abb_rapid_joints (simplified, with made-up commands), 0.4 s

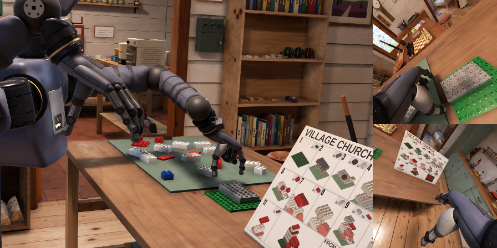R joints 102 105 -57 112 -81 96 -170, 331 -501 1108, 0 0 -100, 100 0 0, 96, tips 15 -12 123, 21 106 124, 4 106 125, -13 107 122, -28 104 102. L joints 93 34 -101 100 54 -84 98, 598 150 861, 0 0 -100, -90 -44 0, 51, tips 16 -4 124, 16 -95 125, 6 -44 65, -10 -40 57, -22 -41 53. Torso joints 595. Base. Camera 485 -1348 1295, -1 98 -19, 100 2 5
T_ROB_R: MoveAbsJ [101.6,104.8,-56.6,112.3,-80.8,95.6,-170.2], v10, fine, tool0;
T_ROB_R: g_MoveTo 96.0;
T_ROB_R: Set_thumb [15.0,-12.1,123.1];
T_ROB_R: Set_index [21.1,105.7,124.2];
T_ROB_R: Set_middle [4.0,106.3,125.3];
T_ROB_R: Set_ring [-12.5,106.7,121.6];
T_ROB_R: Set_little [-28.1,104.4,102.2];
T_ROB_L: MoveAbsJ [93.1,33.5,-100.9,100.2,53.8,-83.8,97.7], v10, fine, tool0;
T_ROB_L: g_MoveTo 50.6;
T_ROB_L: Set_thumb [16.2,-4.0,124.4];
T_ROB_L: Set_index [16.4,-95.2,125.3];
T_ROB_L: Set_middle [6.4,-44.1,65.4];
T_ROB_L: Set_ring [-10.1,-40.3,57.3];
T_ROB_L: Set_little [-22.0,-40.7,52.6];
Set_torso [594.8];
Set_base [0.0,0.0,0.0];

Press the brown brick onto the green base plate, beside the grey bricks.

T_ROB_R: MoveAbsJ [101.6,104.7,-56.5,112.1,-80.8,95.8,-170.3], v10, fine, tool0;
T_ROB_L: MoveAbsJ [96.2,52.0,-102.4,111.8,53.3,-80.2,91.0], v300, fine, tool0;
T_ROB_L: g_MoveTo 52.8;
T_ROB_L: Set_thumb [15.3,0.0,124.1];
T_ROB_L: Set_index [15.4,-93.1,125.2];
T_ROB_L: Set_middle [6.4,-43.9,73.6];
T_ROB_L: Set_ring [-10.1,-39.9,63.2];
T_ROB_L: Set_little [-21.7,-40.0,57.9];
Set_torso [593.7];
Set_base [-0.1,0.0,0.0];
